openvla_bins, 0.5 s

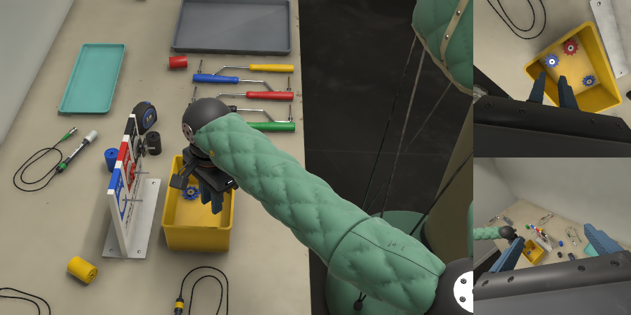R -81 -551 1095, -62 76 -19, -73 -47 50, 110. L -49 88 1097, 0 70 71, -64 -54 54, 23. Camera 1762, 0 -70 -71

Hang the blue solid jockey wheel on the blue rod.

128 128 128 128 128 128 255 128 143 144 128 128 128 53
